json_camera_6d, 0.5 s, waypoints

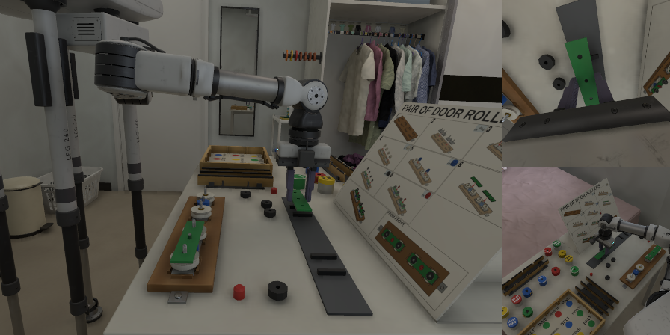R 109 64 674, -5 97 24, 100 4 5, 31. Base. Camera 274, 4 -97 -25
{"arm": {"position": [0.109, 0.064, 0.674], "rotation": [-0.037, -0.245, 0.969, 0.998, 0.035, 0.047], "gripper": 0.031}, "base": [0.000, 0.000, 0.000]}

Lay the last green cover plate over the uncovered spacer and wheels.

{"arm": {"position": [-0.052, 0.037, 0.648], "rotation": [-0.037, -0.248, 0.968, 0.998, 0.038, 0.048], "gripper": 0.000}, "base": [0.000, 0.000, 0.000]}
